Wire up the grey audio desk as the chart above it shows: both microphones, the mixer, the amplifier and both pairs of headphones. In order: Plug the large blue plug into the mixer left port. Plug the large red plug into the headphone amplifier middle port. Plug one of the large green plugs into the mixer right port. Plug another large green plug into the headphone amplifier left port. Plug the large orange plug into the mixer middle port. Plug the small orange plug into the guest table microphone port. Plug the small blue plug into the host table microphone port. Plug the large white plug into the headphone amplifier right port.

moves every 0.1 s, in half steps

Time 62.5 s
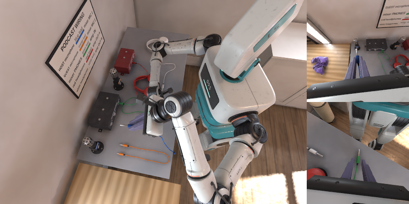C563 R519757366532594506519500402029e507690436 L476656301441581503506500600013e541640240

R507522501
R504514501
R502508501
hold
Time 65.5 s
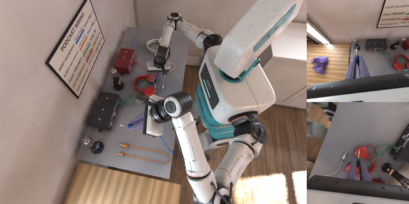C563 R497728405484599500402484493012e530671476 L476656301441581503506500600013e541640240

R465500559491574508500
R464500561490576510500
R464502561490576510500
R465510559488574508500
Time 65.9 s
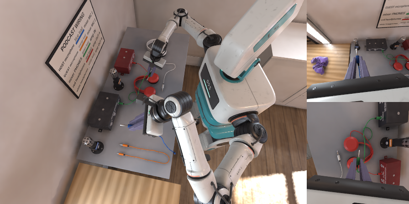C563 R489728418479598503416480550012e540669482 L476656301441581503506500600013e541640240

R465518559487572510500
R467532558484570510500
R468544556484568510500
R468550556484568510500
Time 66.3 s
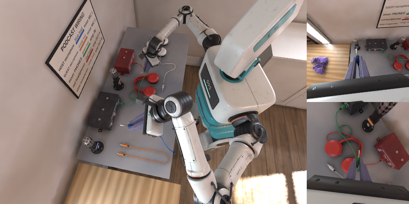C563 R482735431474596504456484588012e548668486 L476656301441581503506500600013e541640240

R468552556484566510500
R468552553483564509500
R466550549483560509500
R462548541488546508500
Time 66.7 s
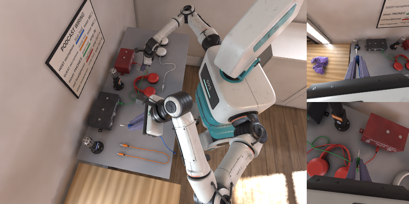C563 R474747443470595505504496600012e551668487 L476656301441581503506500600013e541640240

R461542530492530507500
R463532517495514503500e479508491
R473522509499504502500e481504492
R485508503e493506497
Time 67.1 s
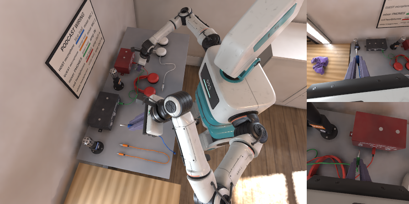C563 R466755448468595506519500598012e547670485 L476656301441581503506500600013e541640240

hold
hold
hold
R500500500
hold
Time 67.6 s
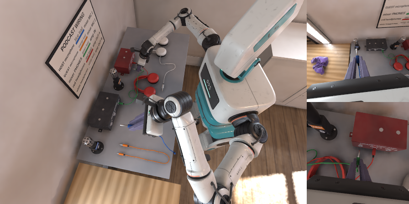C563 R466755448468595506519500598012e547671485 L476656301441581503506500600013e541640240

hold
R496502502
R490504503
R485504503
R481504505
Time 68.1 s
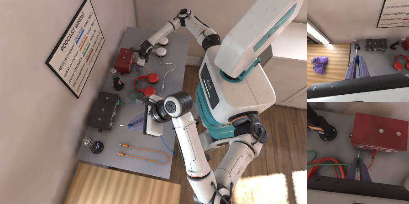C563 R464756448468595506518500598012e546672484 L476656301441581503506500600013e541640240

R483502505500502500500
R485500503
R485500503
R482500503
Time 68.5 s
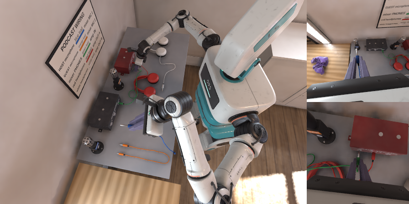C563 R461756449469595506519500598012e544673483 L476656301441581503506500600013e541640240

R473500504
R473500504502500501500
R465498508
R460500509
